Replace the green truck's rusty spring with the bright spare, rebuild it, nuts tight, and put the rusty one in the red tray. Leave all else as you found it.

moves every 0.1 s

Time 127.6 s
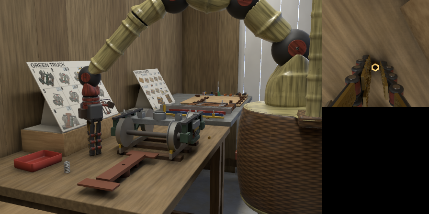C509 R433588530500600500438500579020e513450518

R501499500
hold
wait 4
R501497501
hold
hold
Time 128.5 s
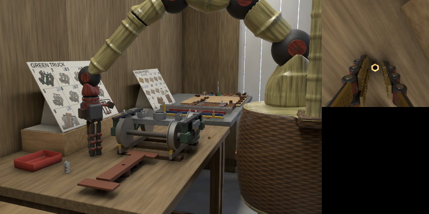C509 R433588530500600500438500579024e513450518

hold
R502484500
R502468500500500500508
R502449501500501501500
R505440503500504500500
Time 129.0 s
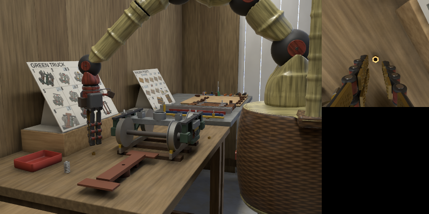C509 R434575530499600500439500579024e517443518

R508433507500508500500
R514433510500514499500
R521439515500521499500
R527448520499528499500
R532462526499534499500
